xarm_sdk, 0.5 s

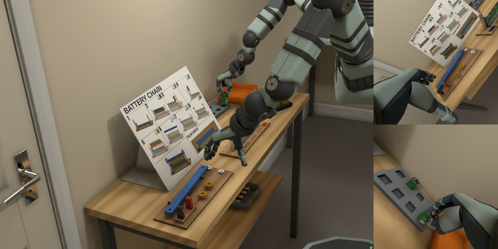R 557 -317 874, 0 -1 -100, 94 -33 1, 11, tips 13 27 103, 21 51 105, 5 51 104, -9 34 52. L 411 418 995, 0 0 -100, -94 34 0, 81, tips 13 10 103, 18 -89 104, 3 -89 105, -11 -90 102. Base. Camera 204 1479 1623, 26 -86 -43, -97 -25 -7
right.set_servo_cartesian([556.9, -317.5, 874.1, 179.7, 0.5, 70.5])
right.set_gripper_position(119)
right.move_thumb(12.8, 27.3, 103.4)
right.move_index(20.6, 50.8, 105.0)
right.move_middle(5.3, 51.4, 104.5)
right.move_ring(-8.8, 33.6, 52.3)
left.set_servo_cartesian([411.0, 417.8, 995.2, 179.8, 0.2, -110.0])
left.set_gripper_position(850)
left.move_thumb(12.6, 10.3, 103.3)
left.move_index(17.7, -89.0, 104.3)
left.move_middle(3.4, -89.5, 105.3)
left.move_ring(-10.6, -90.1, 102.1)
base.move(0.0, 0.0, 0.0)

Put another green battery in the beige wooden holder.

right.set_servo_cartesian([488.8, -224.6, 921.7, 179.6, 0.4, 72.8])
right.set_gripper_position(0)
right.move_thumb(14.7, 52.0, 92.6)
right.move_index(17.6, 36.7, 99.7)
right.move_middle(4.6, 39.3, 98.7)
right.move_ring(-8.8, 34.8, 48.3)
left.set_servo_cartesian([410.8, 418.3, 995.0, 179.8, 0.1, -110.0])
